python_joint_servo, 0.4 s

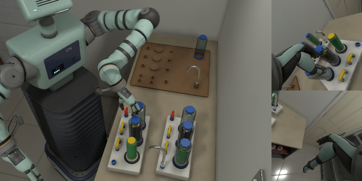R joints 39 74 9 110 114 -123 69, 469 -403 1128, 0 0 -100, 100 0 0, 81, tips 13 -10 103, 18 89 104, 3 90 105. L joints 115 44 -94 116 97 -95 139, 470 33 1024, 1 -1 -100, -99 -17 -1, 43, tips 13 -9 105, 18 -62 105, 3 -68 105. Torso joints 241. Base. Camera 951 -449 1906, -45 50 -74, 74 67 0
right.servo_j([0.681, 1.293, 0.164, 1.914, 1.986, -2.148, 1.199])
right.gripper.move(0.081)
right.move_thumb(0.013, -0.010, 0.103)
right.move_index(0.018, 0.089, 0.104)
right.move_middle(0.003, 0.090, 0.105)
left.servo_j([1.999, 0.769, -1.634, 2.018, 1.699, -1.666, 2.424])
left.gripper.move(0.043)
left.move_thumb(0.013, -0.009, 0.105)
left.move_index(0.018, -0.062, 0.105)
left.move_middle(0.003, -0.068, 0.105)
torso.move(0.241)
base.move(0.000, 0.000, 0.000)

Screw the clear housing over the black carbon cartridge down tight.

right.servo_j([0.675, 1.288, 0.172, 1.906, 1.984, -2.148, 1.188])
left.servo_j([1.962, 0.753, -1.623, 1.900, 1.679, -1.636, 2.313])
left.gripper.move(0.049)
left.move_thumb(0.013, -0.010, 0.105)
left.move_index(0.018, -0.074, 0.106)
left.move_middle(0.003, -0.069, 0.105)
